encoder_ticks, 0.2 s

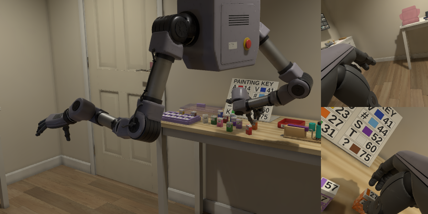R joints -43 23 115 -36 -86 111, 168 -511 56, 0 -31 -95, 2 -95 31, 29, tips 15 25 125, 22 69 126, 5 69 126, -11 40 66, -27 37 60. L joints -5 23 99 -10 -40 62, 532 435 123, 49 -8 -87, -72 -60 -34, 96, tips 15 12 123, 26 -105 124, 5 -106 125, -16 -106 122, -40 -102 103. Torso joints 681. Base. Camera -894 1155 572, 71 -67 -22, -69 -72 -3
1563,2314,3355,1636,1067,3307,29,15,25,125,22,69,126,5,69,126,-11,40,66,-27,37,60,1994,2304,3178,1931,1592,2753,96,15,12,123,26,-105,124,5,-106,125,-16,-106,122,-40,-102,103,681,0,0,2048

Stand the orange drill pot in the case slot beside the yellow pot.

1575,2303,3329,1634,1082,3311,18,15,31,125,21,63,126,5,63,126,-11,40,66,-27,37,60,1994,2304,3178,1931,1592,2754,96,15,12,123,26,-105,124,5,-106,125,-16,-106,122,-40,-102,103,681,0,0,2048
